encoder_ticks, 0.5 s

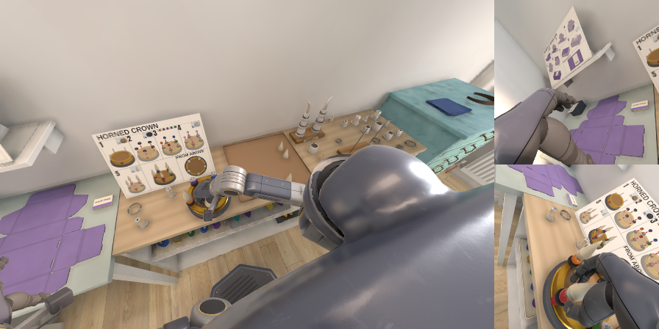R joints 68 36 -102 118 24 -71 18, 400 -93 109, 0 -1 -100, 86 51 -1, 31, tips 15 24 124, 24 70 126, 6 70 125, -10 40 66, -22 40 59. L joints -81 29 127 141 22 -66 -44, 400 329 264, 54 17 -82, -79 -24 -57, 96, tips 15 12 123, 21 -106 124, 4 -106 125, -13 -107 122, -28 -104 102. Torso joints 622. Base. Head -37 52. Camera 92 -46 697, 50 -37 -78, -60 -80 0
2817,2453,882,3389,2324,1242,2258,31,15,24,124,24,70,126,6,70,125,-10,40,66,-22,40,59,1128,2380,3488,3652,2299,1299,1551,96,15,12,123,21,-106,124,4,-106,125,-13,-107,122,-28,-104,102,622,0,0,2048,1630,2635

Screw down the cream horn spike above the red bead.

2678,2684,985,3177,2985,1297,1499,32,15,24,124,24,70,125,6,69,125,-10,40,65,-22,40,59,1128,2380,3487,3653,2299,1298,1552,96,15,12,123,21,-106,124,4,-106,125,-13,-107,122,-28,-104,102,622,0,0,2048,1630,2635
